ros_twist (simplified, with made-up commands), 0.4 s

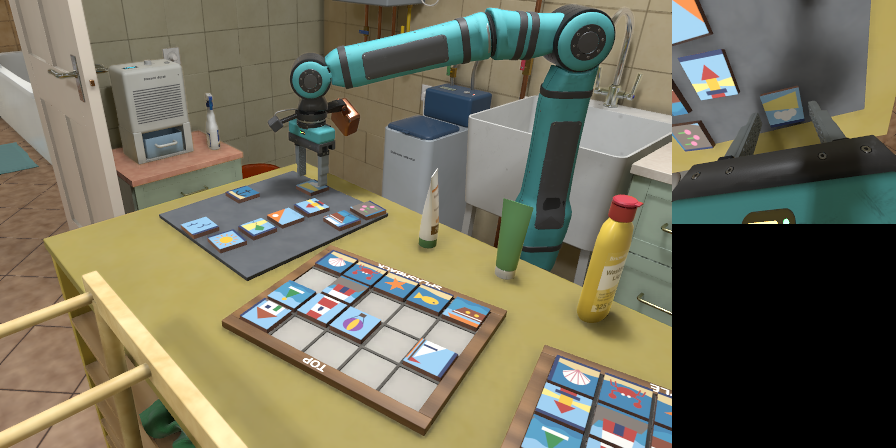R 467 -352 44, 0 0 -100, -4 -100 0, 66. Camera 1180 494 507, -60 -64 -47, -73 68 1

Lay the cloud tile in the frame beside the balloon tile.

twist: {linear: {x: -0.002, y: -0.001, z: -0.018}, angular: {x: 0.00, y: 0.00, z: 0.00}}
gripper: {position: 0.066}
